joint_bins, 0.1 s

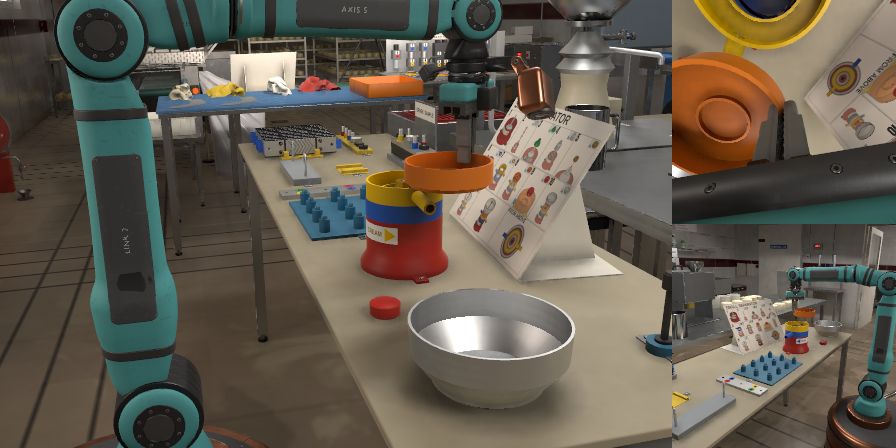R joints 21 -6 99 0 86 49, 563 -193 213, 0 -1 -100, 94 34 0, 3. Camera -234 -986 445, 53 79 -30, 83 -56 -3

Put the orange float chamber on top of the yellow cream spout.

119 128 129 128 128 137 0
